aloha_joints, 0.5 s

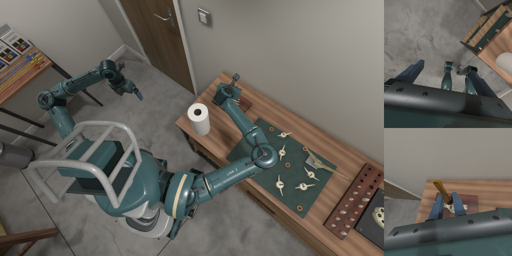R joints 101 52 -102 100 -127 62 69, 623 -278 187, 73 -10 -67, -15 -99 -1, 22. L joints 118 50 -98 106 112 -98 57, 418 214 252, 0 0 -100, 0 -100 0, 110. Torso joints 250. Base. Camera 63 -352 1032, 31 24 -92, 30 -94 -14
[2.067, 0.865, -1.709, 1.855, 1.947, -1.713, 0.994, 1.00, 1.765, 0.913, -1.777, 1.753, -2.225, 1.082, 1.207, 0.20, 0.250, 0.000, 0.000, 0.000]

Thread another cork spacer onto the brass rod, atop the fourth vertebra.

[2.067, 0.865, -1.709, 1.854, 1.947, -1.713, 0.994, 1.00, 1.658, 0.909, -1.796, 1.749, -2.346, 1.022, 1.288, 0.15, 0.250, 0.000, 0.000, 0.000]
